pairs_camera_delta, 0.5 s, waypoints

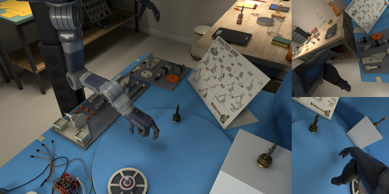R -11 153 954, 1 80 60, 97 15 -21, 82, tips 15 -2 124, 24 96 125, 6 95 125, -10 40 66, -21 39 60. L 16 -492 1453, 1 76 65, -99 -8 11, 96, tips 15 12 123, 21 -106 124, 4 -106 125, -13 -107 122, -28 -104 102. Base. Camera 816, -1 -76 -65

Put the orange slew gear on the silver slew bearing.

R: position x=+55 y=-120 z=+144 rotation rx=+1.7 ry=-12.9 rz=-10.0 grip=+1 thumb thumb_x=+0 thumb_y=+0 thumb_z=+0 index index_x=+0 index_y=+0 index_z=+0 middle middle_x=+0 middle_y=+0 middle_z=+0 ring ring_x=+0 ring_y=+0 ring_z=+0 little little_x=+0 little_y=+0 little_z=+0 | L: position x=+0 y=+0 z=+1 | base forward=+0 left=+0 turn_left=+0.0
